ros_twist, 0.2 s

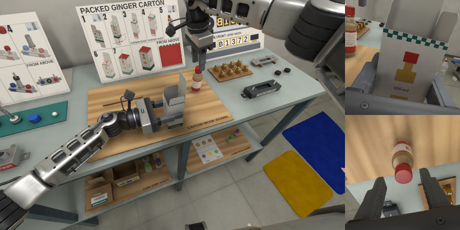R 591 -184 144, 2 -16 -99, 99 17 0, 49. L 441 -74 82, 17 -99 0, -99 -17 0, 55. Base. Head -9 51. Camera 115 -12 454, 62 -10 -78, -16 -99 0

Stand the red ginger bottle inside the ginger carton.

right_twist: {linear: {x: 0.003, y: -0.012, z: -0.067}, angular: {x: 0.00, y: 0.00, z: 0.00}}
right_gripper: {position: 0.049}
left_twist: {linear: {x: 0.000, y: 0.000, z: 0.000}, angular: {x: 0.00, y: 0.00, z: 0.00}}
left_gripper: {position: 0.045}
cmd_vel: {linear: {x: 0.000, y: 0.000}, angular: {z: 0.00}}
head: {pan: 0.00, tilt: 0.00}
